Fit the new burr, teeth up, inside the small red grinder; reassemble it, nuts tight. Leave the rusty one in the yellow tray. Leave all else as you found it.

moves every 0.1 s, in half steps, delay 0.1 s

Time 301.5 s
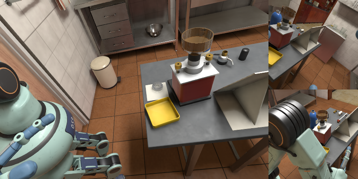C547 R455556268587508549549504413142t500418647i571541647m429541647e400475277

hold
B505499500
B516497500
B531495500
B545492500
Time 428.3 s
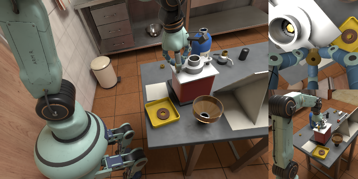C547 R524595361513599502411513457019t500483647i516509646m485508645e438501340

Rt501509496i490494495m508495496
Rt500499500i499500500m501500500
R500502500498496500500t500498500i502501500m498501500
R500500500498484500500t500496500i503502500m497502500
R502498500494446499500i503502500m497502500
R500496498488410498500
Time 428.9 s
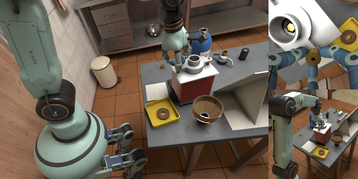C547 R524595361513599502416513447025t500479647i519510646m483509645e438501340

R500496500486392498500t500499500i500499500
R500498500486390498500t500498500i499500500
R500498500486388498500i500500501m499501500
R500500500486390498500m499501501
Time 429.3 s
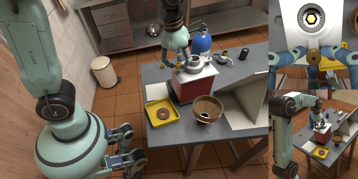C547 R524594361514599502480505402029t500477647i520511646m481510646e437501340

R500500500486388498500i501501501m498501501
R500500500486390498500i501501500
R500500500486388498500
R500500500484388497500m499501500
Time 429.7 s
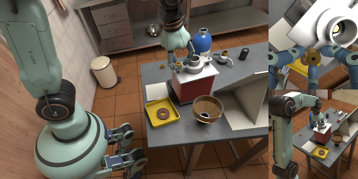C547 R524594361515599502560493420031t500476647i521512647m479511646e437500339

R500500500484390497500
R500500500484388497500
R500498498484388497500
R500498500484390497500
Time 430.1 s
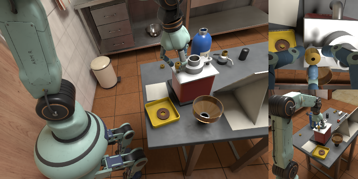C547 R524594361515599502599485493033t500476647i521512647m479512646e437500339

R500500500484388497500
R500500500484388497500
R500500500484388497500
R500500500484388497500
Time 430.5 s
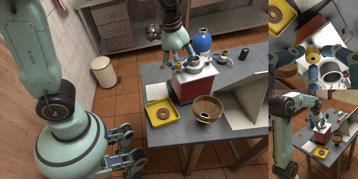C547 R524594361516599503570487570033t500476647i521512647m479512646e436500339

R500502500482390497500
R500502500482388497500
R500502500482390497500
R500504500484394497500
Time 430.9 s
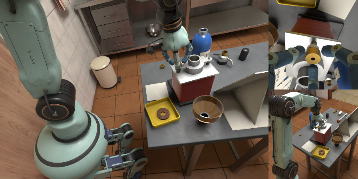C547 R524594361517599503494498600033t500476647i521512647m479512646e436500339

R500502500490434498500
R500502500496478499500
hold
hold
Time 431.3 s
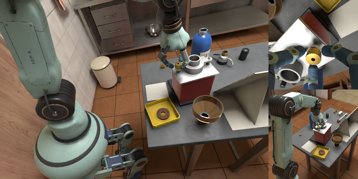C547 R524595361517599503455505589033t500476647i521512647m479512646e436500339

R500500500500502500500t500506500i495498500m504498500
R500500500500504500500
R500500500502506500500t500506500i495497500m504498500
R500500500504516501500i495497500m504498500
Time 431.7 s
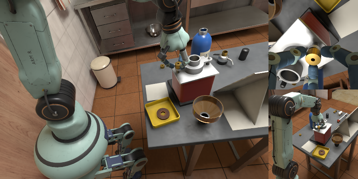C547 R524595361517599502457505590026t500480647i518511647m481511647e436500339

R500500500508554501500t500501499i500499499m504498500
R500500500514590502500t500500499i500500499m504497500
R500500500518606501500t500506498i493497497m504497498
R500500498518610501500t500513495i484493493m511493493
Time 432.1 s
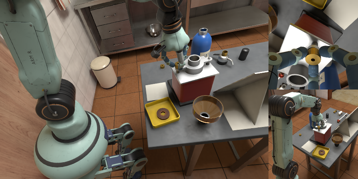C547 R524595361517599503504497600023t500480647i518510647m484510647e436500339

R498500498518610503500t500518492i478488489m517489489
R500500500518610503500t500518491i478487487m518488488
R500500500518612503500
R500500500518610503500
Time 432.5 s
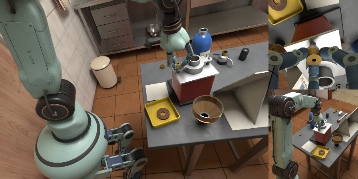C547 R524595360517599503577485562019t500483646i516510647m485509646e436500339

R500498500518610501500t500516492i479486487
R500498500518610501500
R500500500518612501500
R500500500518612501500
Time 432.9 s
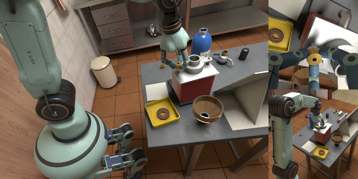C547 R524595360517599503597484484019t500483646i517510647m486509645e436500339

R500498500520612502500
R502498500520612502500i477486485m515488490
R502500500518612501500
R502498502518610501500m514489492
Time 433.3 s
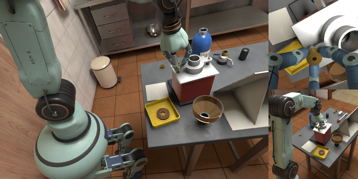C547 R523595360517599503552494415019t500483646i517509647m487509644e436500339

R502498502518612501500
R502498500518610501500
R502498500518610501500
R502500500518610501500
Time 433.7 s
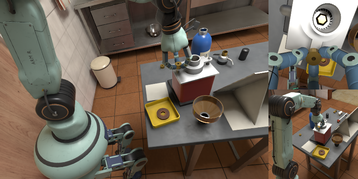C547 R523595361517599503472508404019t500482647i516509647m487508644e436500339

R502500500518612501500
R502498500518602501500t501518491i479486486m514491493
R502498500512566502500
R502498500504522501500
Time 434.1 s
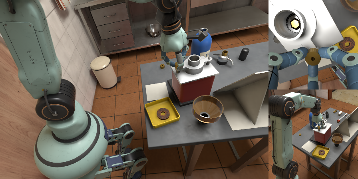C547 R523595361517599503413516453019t500482647i516509647m486508645e436500339

hold
hold
Rt500514493i484489491m511493495
R500500500498498498500t500505498i494496497m504498498
R500498500498494498500t500499500i501500500m499500500
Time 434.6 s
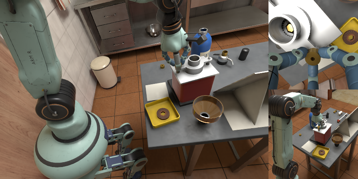C547 R523595361517599503411516457020t500481647i516509647m486508645e436500339

R502498500498484498500t500497500i503502500m497502500
R502498500492448497500t500495499i504502499m496502500
R500496500486410498500t500495499i504502499m494504501
R500496500482392497500m494504502
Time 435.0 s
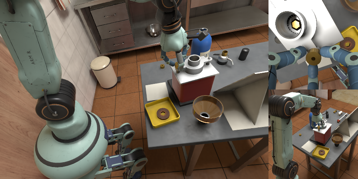C547 R524595361517598503434514426029t500476647i520511646m482510645e436500339

R500498498482390497500t500499500m498502501
R498500500482388497500
R500500500482388497500m501500500
R500500500482390497500
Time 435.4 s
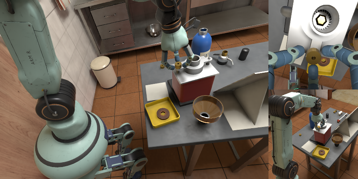C547 R524594361517598503511501401033t500475647i522512646m479512646e436500339

R500500500482388497500
R500500500482388497500
R500500498482388497500
R500500498482388497500
